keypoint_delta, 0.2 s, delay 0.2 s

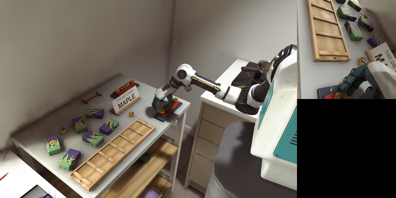R 103 743 966, 3 100 0, -97 3 -23, 29, tips 14 25 124, 24 69 125, 7 69 126, -10 40 64, -22 39 58. Base. Camera 1654, 2 58 82, 100 -4 0

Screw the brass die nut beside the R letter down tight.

R499502500480501523518500477t500500500i500500500m500499500r500500501l500500501 B500500500
